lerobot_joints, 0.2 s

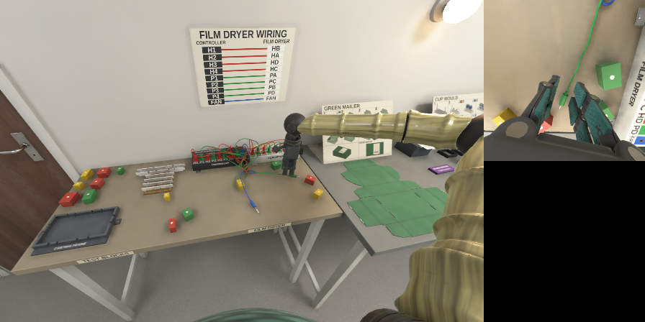R joints 118 63 53 106 98 77 -30, 697 -423 56, -1 -3 -100, 93 -37 0, 29. Torso joints 603. Base. Head -17 38. Camera 133 -26 614, 75 -23 -61, -29 -96 0
{"j1.pos": 118.2, "j2.pos": 63.3, "j3.pos": 52.6, "j4.pos": 106.4, "j5.pos": 97.7, "j6.pos": 76.9, "j7.pos": -30.1, "grip.pos": 26, "t1.pos": 603.0, "forward.pos": 0.0, "left.pos": 0.0, "turn_left.pos": 0.0, "pan.pos": -16.9, "tilt.pos": 37.9}

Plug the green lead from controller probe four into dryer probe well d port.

{"j1.pos": 118.0, "j2.pos": 63.5, "j3.pos": 52.4, "j4.pos": 106.5, "j5.pos": 97.1, "j6.pos": 76.4, "j7.pos": -29.7, "grip.pos": 16, "t1.pos": 602.9, "forward.pos": 0.0, "left.pos": 0.0, "turn_left.pos": 0.0, "pan.pos": -16.8, "tilt.pos": 37.9}
